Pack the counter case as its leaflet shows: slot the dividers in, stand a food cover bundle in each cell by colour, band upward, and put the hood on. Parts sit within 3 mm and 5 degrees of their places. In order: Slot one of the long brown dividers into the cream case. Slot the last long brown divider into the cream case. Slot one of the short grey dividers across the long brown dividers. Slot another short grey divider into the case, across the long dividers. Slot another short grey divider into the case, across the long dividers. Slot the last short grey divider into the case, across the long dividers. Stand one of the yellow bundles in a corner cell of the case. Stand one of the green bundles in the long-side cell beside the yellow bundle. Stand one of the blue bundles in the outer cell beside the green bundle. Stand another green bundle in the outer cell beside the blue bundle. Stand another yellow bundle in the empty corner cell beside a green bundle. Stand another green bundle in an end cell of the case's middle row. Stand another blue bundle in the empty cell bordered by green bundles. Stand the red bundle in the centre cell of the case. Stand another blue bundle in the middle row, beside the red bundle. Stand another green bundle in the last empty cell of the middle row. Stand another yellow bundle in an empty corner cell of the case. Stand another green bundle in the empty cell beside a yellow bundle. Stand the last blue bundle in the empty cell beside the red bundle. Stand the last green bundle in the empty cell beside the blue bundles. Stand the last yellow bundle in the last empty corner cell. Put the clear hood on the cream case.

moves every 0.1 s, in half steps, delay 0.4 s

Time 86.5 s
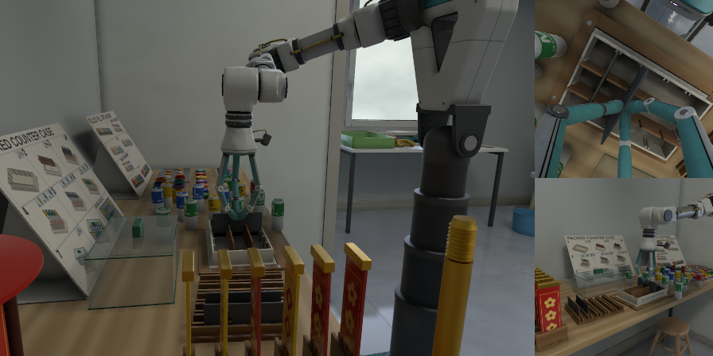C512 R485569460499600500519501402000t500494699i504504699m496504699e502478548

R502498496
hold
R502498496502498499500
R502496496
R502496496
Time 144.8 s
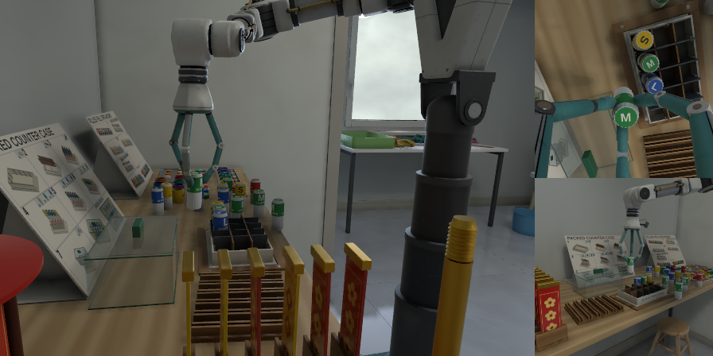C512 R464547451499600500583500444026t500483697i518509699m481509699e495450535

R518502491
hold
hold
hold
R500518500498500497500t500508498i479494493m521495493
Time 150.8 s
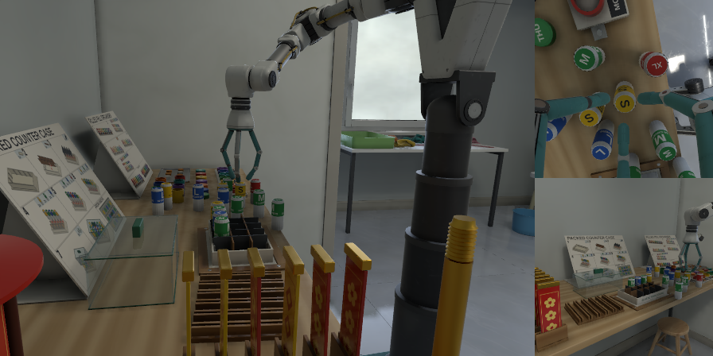C512 R481564534500600500583500444041t500473699i523513700m476513699e535444593

R502506499
hold
hold
hold
Rt500504500i496497500m504498500
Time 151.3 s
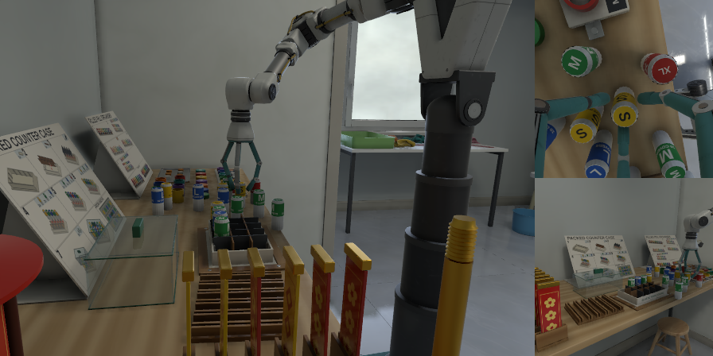C512 R481572534500600500583500444041t500473699i523513700m476513699e533447590

R503498498
Rt500504500i496497500m504498500
Rt500504500i496498500m504498500
R502492499t500504500m504498500
R502484499t500504499i494497498m506497498
R502466499t500509497i487492495m512493496
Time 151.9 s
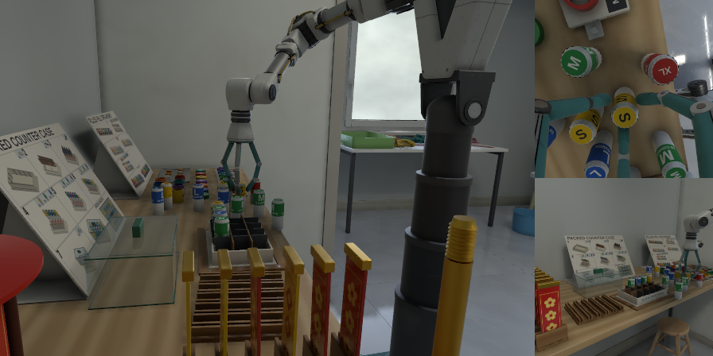C512 R481572534500600500583500444034t500476699i520511700m479512699e533447590

R502446496t500514495i480489492m519489493
R503416493
R502392485i482490493m518489493
R502386458t500512496
R501396428e484474494
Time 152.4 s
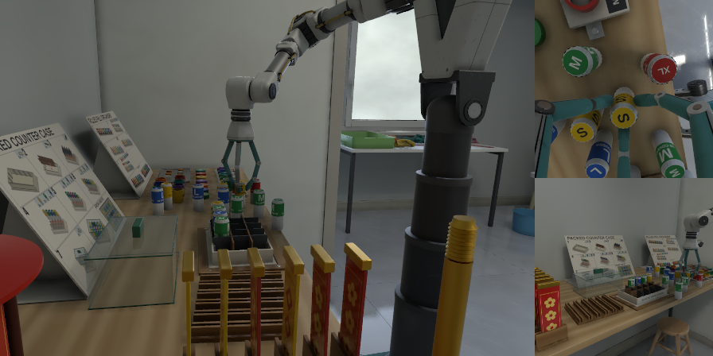C512 R481571534500600500583500444028t500479699i517510699m482511699e533447591

R500426396
R499456372
R500480360
R501492357
R500496355
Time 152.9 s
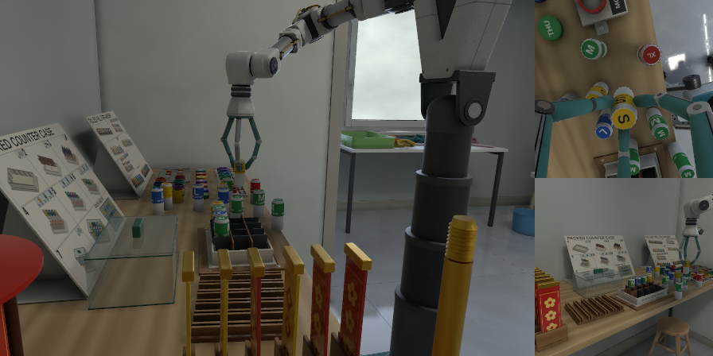C512 R481552529499600499583500444027t500480698i517510699m482511699e536442593

R500498355e417522408
R500498355e420520401
R501498357e425516398
R501498357
R501498357
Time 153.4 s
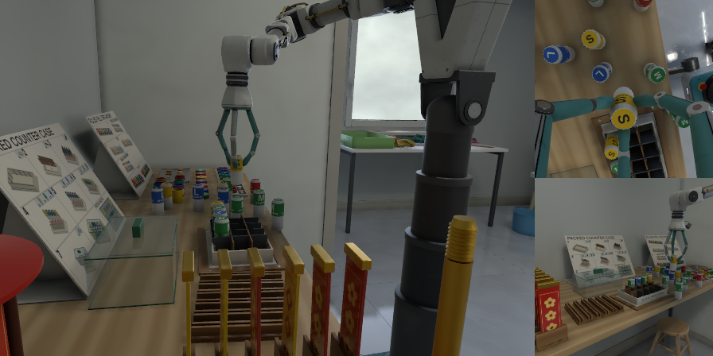C512 R481547503500600500583500444027t500480698i517509699m482511699e520444580

R500498355
R502498354
R502496354e455514377
R502498359
R500498370
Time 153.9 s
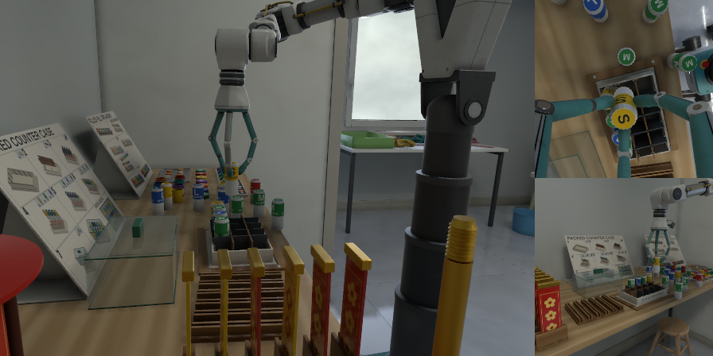C512 R480547475500600500583500444027t500480698i517509699m482511699e504448559

R500500386
R501502409498500501500
R503502434
R502502463
hold
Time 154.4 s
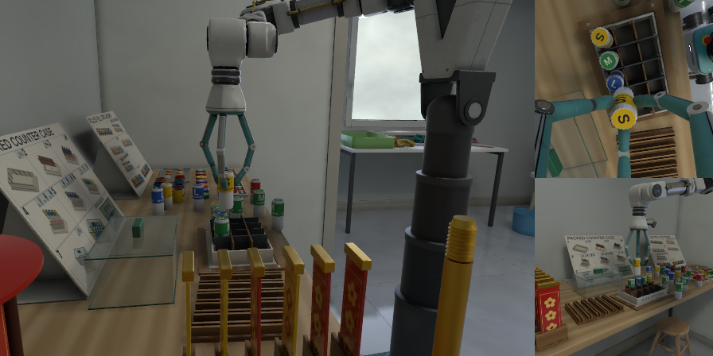C512 R480547447500600500583500444027t500480698i517509699m482511699e495452534

hold
R503498498
hold
hold
R503520501497500499500t500511497i483491494m517488493
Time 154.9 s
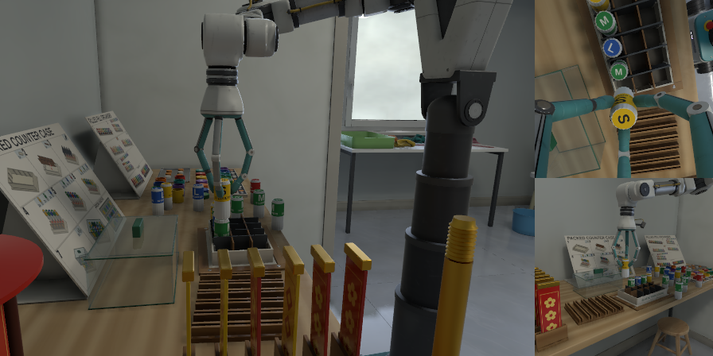C512 R479548434500600500583500444027t500480698i517509699m482511699e494454522

R504542502496500500500t500510497i484491494m516489493
R504568502i484492495m515489494
R504582500i485492495m515490494e511540495
R503586498
R503584498
R502572499
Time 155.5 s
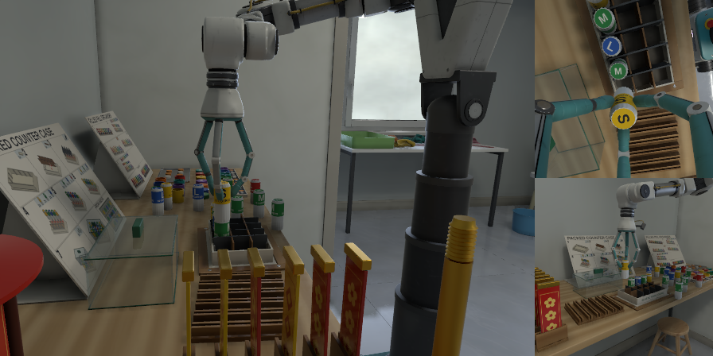C512 R480550434500600498583499444027t500480698i517509699m482510699e494455523

R503556501
R502534499
hold
hold
Rt500509498i486492496m515491495
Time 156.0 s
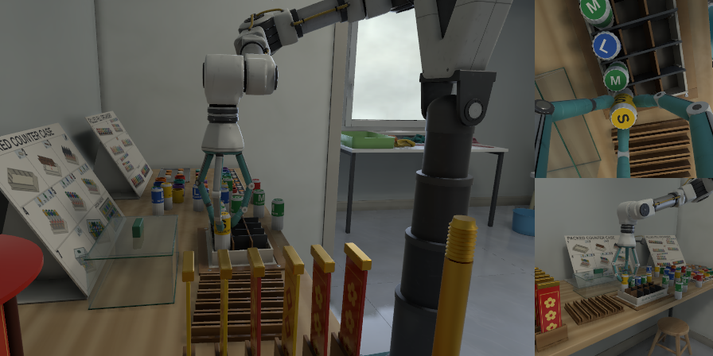C512 R480567434500600498583499444027t500480698i516509699m482510699e496463521

hold
hold
Rt500505499i493496498m508495498
R502502499t500501500i500500499m500500501
Rt500499500i501501500m499500500
Rt500498500i501501500m499501500
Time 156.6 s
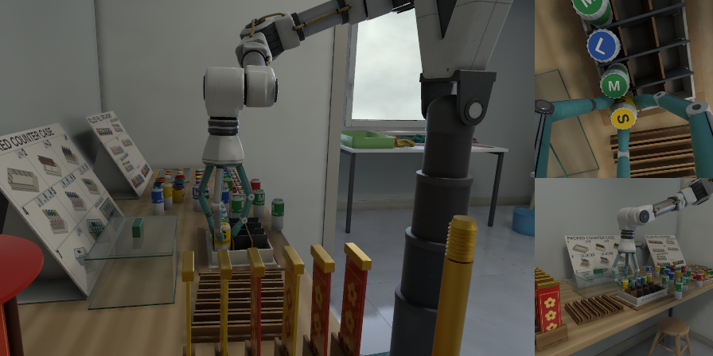C512 R480571434500600497583499444027t500479699i517509699m482510699e497466520

R502494499t500498500i501501500m498501499
R502484499t500497500i502501500
R502466499i502501500m498501500
R503448498t500498500i504502500m498501500
R504420500t500498500m498501500
R504400507m499501500e486446526
R504410540t500499501e491446553
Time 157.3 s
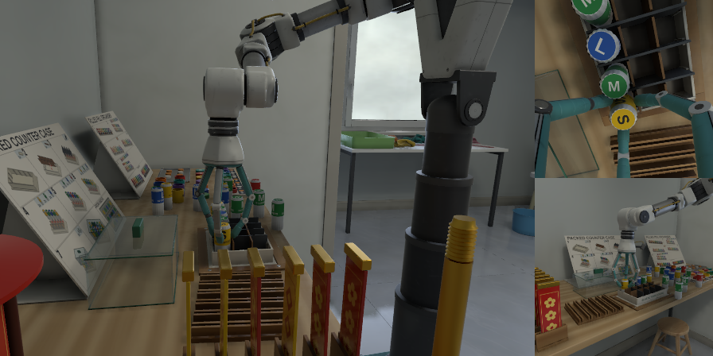C512 R480571434500600497583499444033t500477699i519511699m479511699e497466520

R506438579502500499500
R508470613i501501500
R508486631
R508494635502500499500
R509496637
